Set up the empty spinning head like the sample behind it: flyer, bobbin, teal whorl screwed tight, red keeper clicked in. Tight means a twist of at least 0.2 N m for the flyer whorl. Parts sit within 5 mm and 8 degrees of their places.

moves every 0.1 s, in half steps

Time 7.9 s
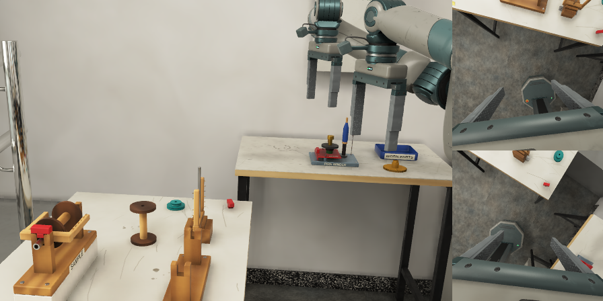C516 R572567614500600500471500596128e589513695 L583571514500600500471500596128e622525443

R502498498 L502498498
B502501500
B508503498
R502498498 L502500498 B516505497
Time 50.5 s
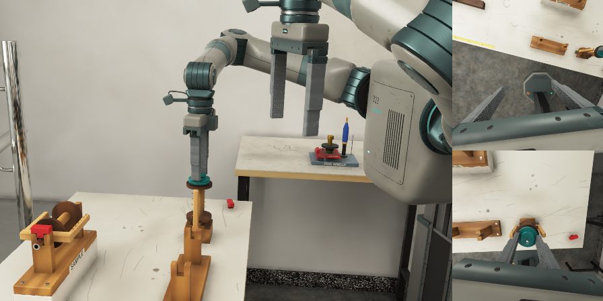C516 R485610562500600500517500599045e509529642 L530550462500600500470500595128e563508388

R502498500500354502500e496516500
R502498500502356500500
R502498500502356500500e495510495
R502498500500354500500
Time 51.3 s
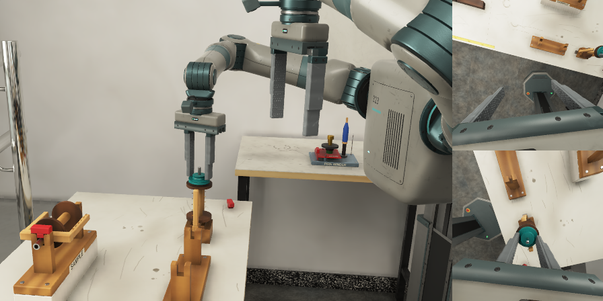C516 R485610562500600500411500546045e508534643 L530550462500600500470500595128e563508388

hold
hold
R502498500500548500482e499490494
R502498500500594500500
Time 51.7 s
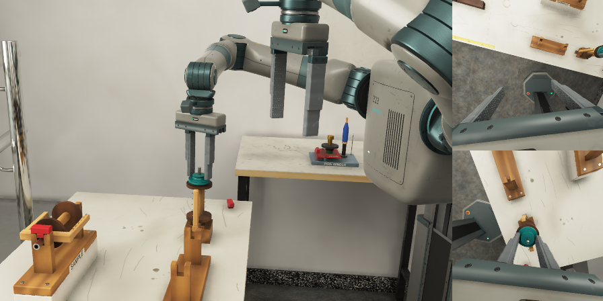C516 R485610562500600500417500556034e508533643 L530550462500600500470500595128e563508388

R502498500500628500500
R502498500500640500500e499486494
R502498500500644500500
R502498500500646500492
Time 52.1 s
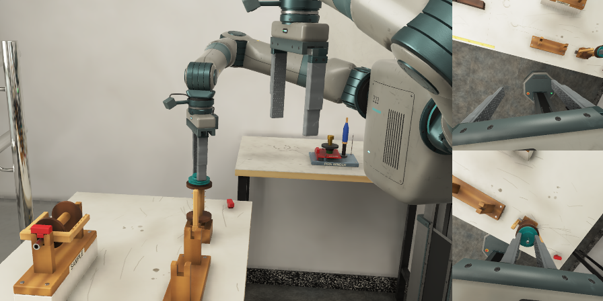C516 R485610562500600500481500598034e508531642 L530550462500600500470500595128e563508388

R502498500498646500500e501486494
R502498500498646500500
R502498500498646500500
R502498500500646500500e500486496
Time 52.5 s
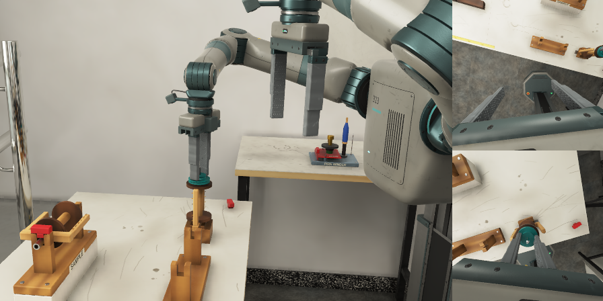C516 R485610562500600500560500580034e509529642 L530550462500600500470500595128e563508388

R502498500500646500500
R502498500500646500500
R502498500498646500500e502484496
R502498500498646500500
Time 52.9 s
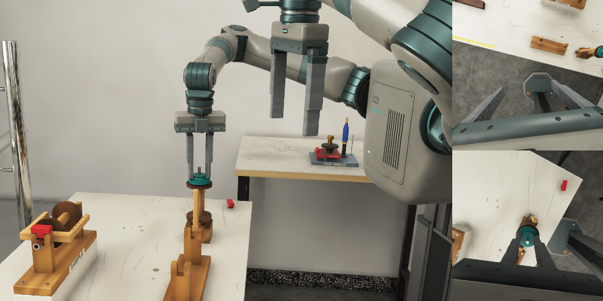C516 R485610562501600500598499519034e509526641 L530550462500600500470500595128e563508388

R502498500500646500500
R504498500500646500500e501484494
R504498500500646500500
R504498500500646500500
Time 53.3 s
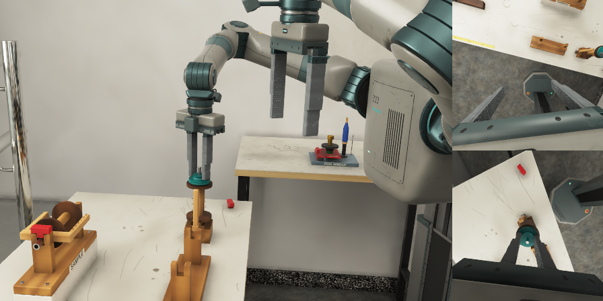C516 R485610562500600500574500432034e509523641 L530550462500600500470500595128e563508388

R502498500500646500500e501480490
R502498500500646500500
R502498500500646500500
R502498500500646500500e501482492
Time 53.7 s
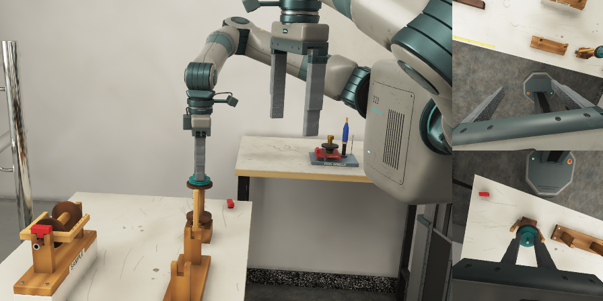C516 R485610562500600500499500400034e510520640 L530550462500600500470500595128e563508388

R502498500500646500500
R502498500500646500500e501478488
R502498500500646500500
R502498500500646500500
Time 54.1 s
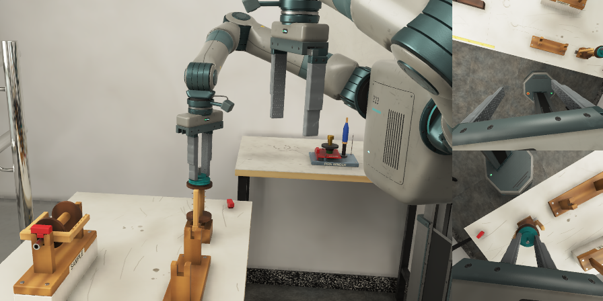C516 R485610562500600500426500433034e511517639 L530550462500600500470500595128e563508388

R502498500500646500500e500480486
R502498500500638500500
R502498500500600500500
R502498500500548500511
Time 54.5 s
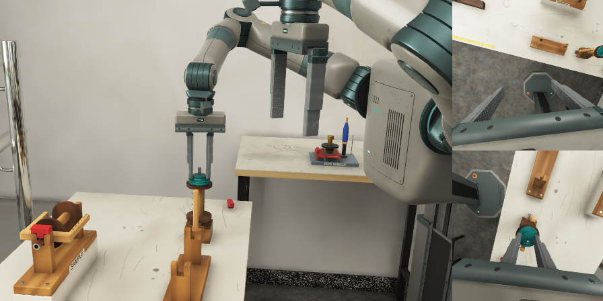C516 R485610562500600500400500497034e511514637 L530550462500600500470500595128e563508388

R502498500500474500500e498502498
R502498500500416500500
R504498500500376500500
R504498500500360500500e493522505
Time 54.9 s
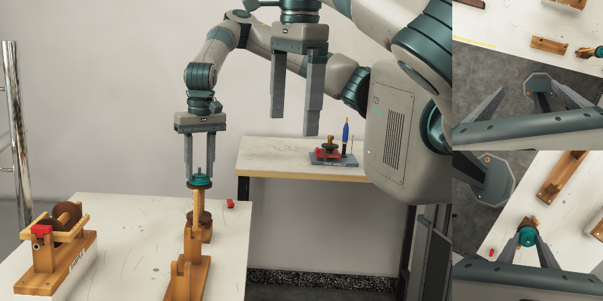C516 R485610561500600500411500454045e511515638 L530550462500600500470500595128e563508388

R502500500500356502500
R502500500500356502500
R502498500500354502500e495522505
R502498500500354500500
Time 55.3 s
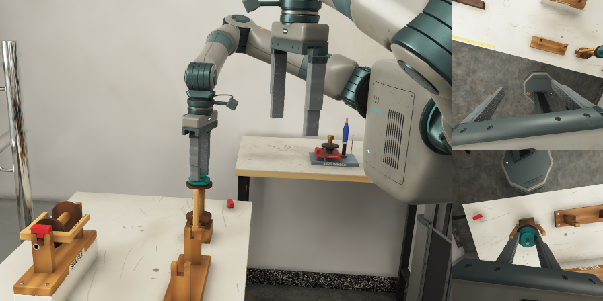C516 R485610562500600500474500403045e510519639 L530550462500600500470500595128e563508388

R502498500500354500500
R502498500500354500500e495520505
R502500500500354500500
R502498500500354502500
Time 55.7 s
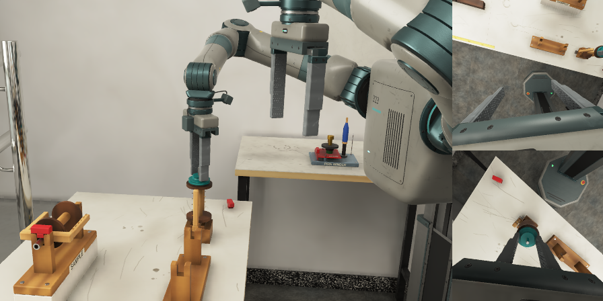C516 R485610561500600500554500416045e510522640 L530550462500600500470500595128e563508388

R502498500500356502500e496518501
R504498500500356500500
R502498500500354500500
R502498500500354500500e496516501
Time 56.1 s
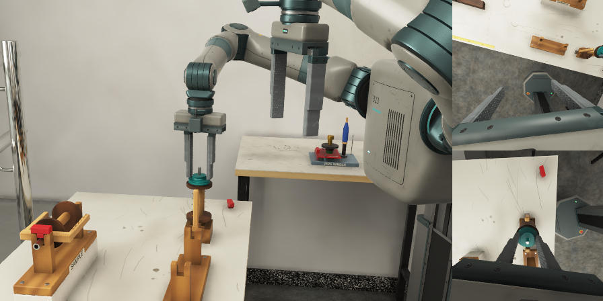C516 R485610561500600499599500483045e509525641 L530550462500600500470500595128e563508388

R502498500500354500500
R502498500500354502500
R502498500500354502500e496514500
R502500500500354500500
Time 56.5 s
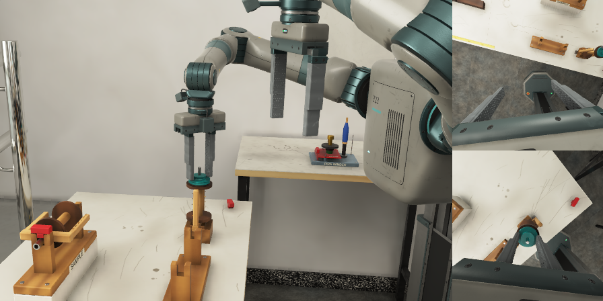C516 R485610562500600499578500562045e509528642 L530550462500600500470500595128e563508388

R502498500502354500500
R502498500502354500500e494514497
R502498500500354502500
R504498500500356500500e498510502
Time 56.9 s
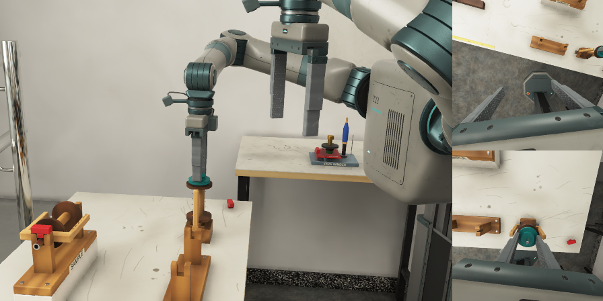C516 R485610561500600500507500600045e508530642 L530550462500600500470500595128e563508388

R504498500500356500500
R502498502502354500500
R502500500500354500500e496514500
R502500500500362502500
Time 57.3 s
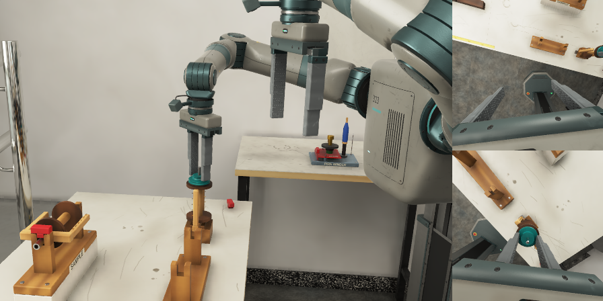C516 R485610562500600500431500572045e508532643 L530550462500600500470500595128e563508388

R502498500500400502500
hold
hold
hold
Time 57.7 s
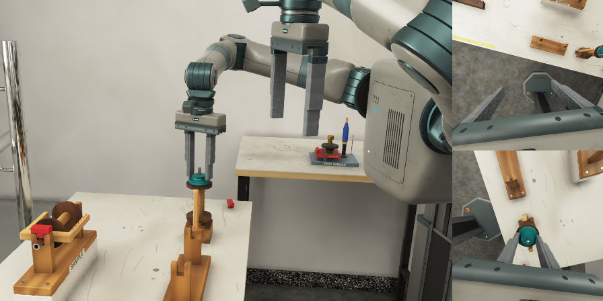C516 R485610562500600500411500546045e508533643 L530550462500600500470500595128e563508388

hold
hold
R502500500500540500482
R502500500500580500500e499494496
R502500500500612500500
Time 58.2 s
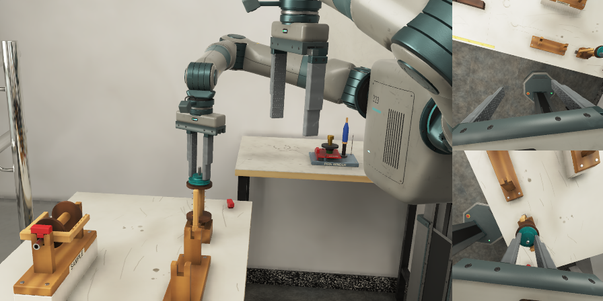C516 R485610562500600500416500555034e508533643 L530550462500600500470500595128e563508388

R502500500500624500500e499488494
R502500500500626498492
R502500500500628500500e499488494
R502500500500628500500
